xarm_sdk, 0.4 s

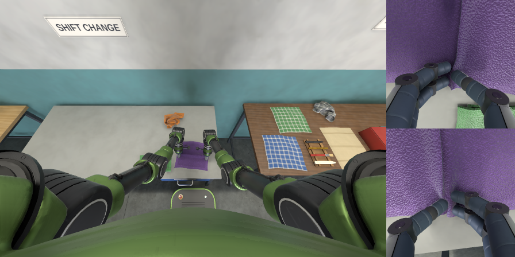R 429 -104 819, 1 0 -100, 100 -9 1, 4, tips 0 -12 145, 12 9 146, -12 9 147. L 446 105 820, 0 0 -100, -100 9 0, 1, tips 0 10 146, 12 -8 148, -12 -9 147. Base. Head 0 60. Camera 99 0 1822, 50 0 -87, 0 -100 0
right.set_servo_cartesian([428.5, -103.5, 818.9, 179.7, -0.3, 85.1])
right.set_gripper_position(27)
right.move_thumb(0.0, -12.4, 145.0)
right.move_index(11.5, 8.9, 146.1)
right.move_middle(-11.5, 8.6, 146.8)
left.set_servo_cartesian([446.3, 105.0, 819.7, -179.8, 0.1, -95.1])
left.set_gripper_position(6)
left.move_thumb(0.0, 9.5, 146.1)
left.move_index(11.5, -8.2, 147.6)
left.move_middle(-11.5, -8.8, 147.0)
base.move(0.0, 0.0, 0.0)
head.move(0.0, 60.0)

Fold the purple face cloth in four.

right.set_servo_cartesian([427.3, -104.6, 830.5, 178.9, -0.4, 85.1])
right.set_gripper_position(0)
right.move_thumb(0.0, 19.5, 124.5)
right.move_index(11.5, -17.2, 131.7)
right.move_middle(-11.5, -15.9, 132.0)
left.set_servo_cartesian([445.9, 106.1, 831.9, -178.9, 0.2, -95.1])
left.set_gripper_position(0)
left.move_thumb(0.0, 10.7, 145.6)
left.move_index(11.5, -6.2, 146.6)
left.move_middle(-11.5, -0.7, 147.0)
base.move(0.0, 0.1, 0.0)
